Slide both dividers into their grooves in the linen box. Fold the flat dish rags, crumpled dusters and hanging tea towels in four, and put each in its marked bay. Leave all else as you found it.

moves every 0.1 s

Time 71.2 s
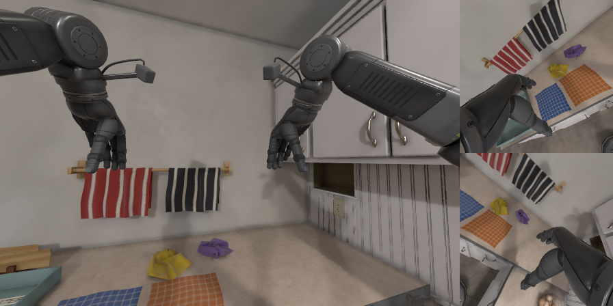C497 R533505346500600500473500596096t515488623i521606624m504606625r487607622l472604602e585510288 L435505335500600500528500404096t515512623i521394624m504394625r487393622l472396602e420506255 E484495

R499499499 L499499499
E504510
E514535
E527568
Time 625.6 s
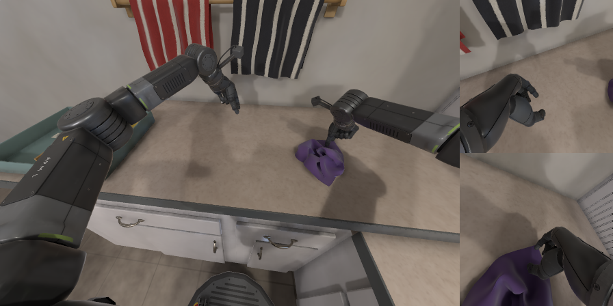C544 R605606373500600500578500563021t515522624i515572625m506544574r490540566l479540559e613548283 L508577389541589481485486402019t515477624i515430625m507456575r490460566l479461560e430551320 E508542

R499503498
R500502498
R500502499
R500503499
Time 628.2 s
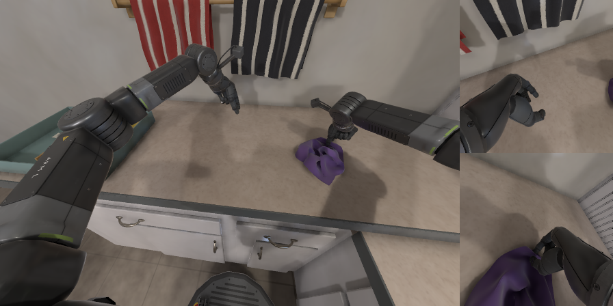C544 R605608374500600500578500563000t516537623i516557624m507543568r490540561l479540555e613549283 L508577389541589481485486402019t515477624i515430625m507456575r490460566l479461560e430551320 E508542

R500503499t499497501i499503501m500500506r500500505l500499505
Rt500504499i500497499m500501502r500500502l500499502
Rt501510497i501491497m500500498r500500497l501501498
R500503498t501512496i502489496m500500497r500500497l501501497
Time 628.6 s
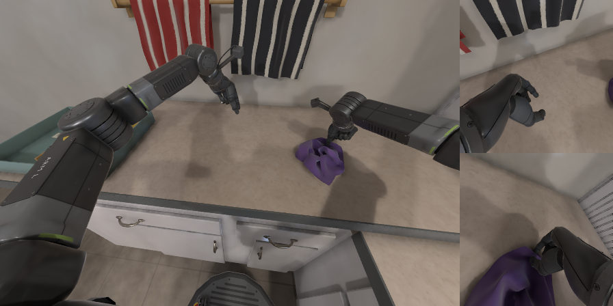C544 R605608374500600500578500563000t515539622i516555623m507543572r490541564l478539558e613549283 L508577389541589481485486402019t515477624i515430625m507456575r490460566l479461560e430551320 E508542

Rt501513495i502488495m500500497r500500497
Rt501513495i502487495m500500497r500500497l500500498
Rt501514495m500500497l500500498
Rm500500497r500500497l500500498
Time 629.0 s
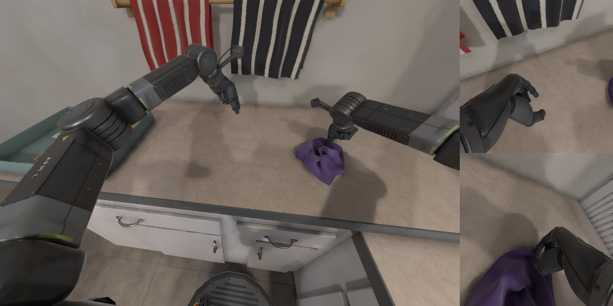C544 R605608374500600500578500563000t516540622i516555623m507543568r490541560l479540555e613549283 L508577389541589481485486402019t515477624i515430625m507456575r490460566l479461560e430551320 E508542

Ri503486495m500500497r500501497l500501498
Rt502515494i503486494m500500497l500501498
Ri503485494m500500497r500501498l500501498
Rm500501498r499501498l500501498
hold
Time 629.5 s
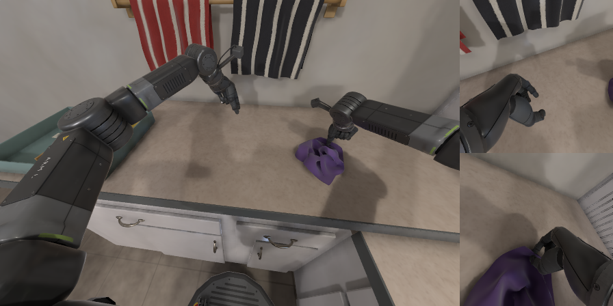C544 R605608374500600500578500563000t517540622i519554624m507544564r490542557l478542551e613549283 L508577389541589481485486402019t515477624i515430625m507456575r490460566l479461560e430551320 E508542

Rm500501499r499501499
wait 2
R499497499r500501500 L499499498
R498490498 L499499497501501500500
R498479497499499500500t501516494 L497499495501502501500
